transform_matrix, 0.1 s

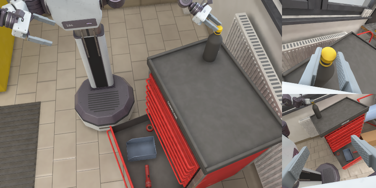R 373 -83 1401, 5 85 -52, 100 -8 -4, 104. L 283 723 1225, 56 73 -40, 79 -61 0, 33. Camera 1189 203 2186, -51 6 -86, 14 99 -1
right matrix: 0.075 0.996 0.054 0.373 0.512 -0.085 0.855 -0.083 0.856 -0.036 -0.516 1.401; gripper: 0.104
left matrix: 0.245 0.793 0.558 0.283 0.318 -0.609 0.726 0.723 0.916 0.000 -0.401 1.225; gripper: 0.033

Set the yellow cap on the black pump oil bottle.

right matrix: 0.074 0.996 0.054 0.373 0.512 -0.085 0.855 -0.083 0.856 -0.035 -0.516 1.401
left matrix: 0.297 0.798 0.524 0.282 0.397 -0.602 0.692 0.724 0.868 0.003 -0.496 1.221; gripper: 0.000
